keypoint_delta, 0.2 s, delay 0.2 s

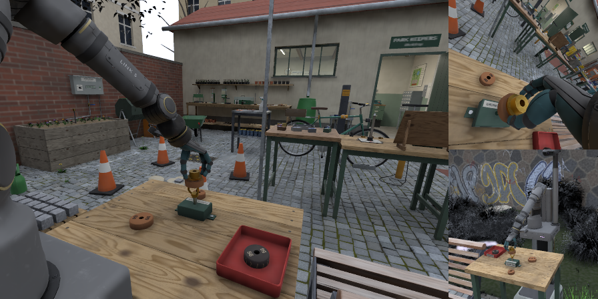R -82 229 599, -2 100 -2, 79 3 61, 46, tips 13 10 104, 18 69 105, 3 69 105. Base. Camera 361, 0 25 97, 100 -2 0

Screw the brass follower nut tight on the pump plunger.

R498495500514501486491499520t500500500i500500500m500500500 B500500500
